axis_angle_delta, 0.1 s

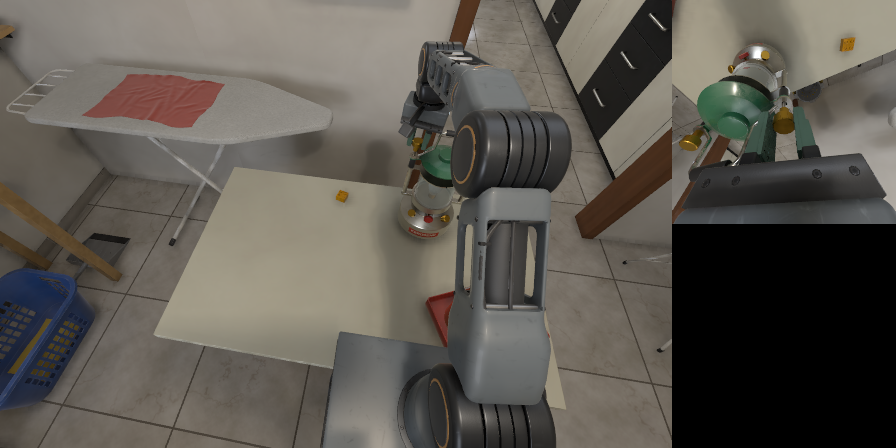R 627 68 305, 0 0 -100, 26 96 0, 24. Base. Camera 11 177 812, 56 8 -83, 15 -99 0

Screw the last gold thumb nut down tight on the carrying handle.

position: 0.0 0.0 -0.5; gripper: 0.0
base: 0.0 0.0 0.0
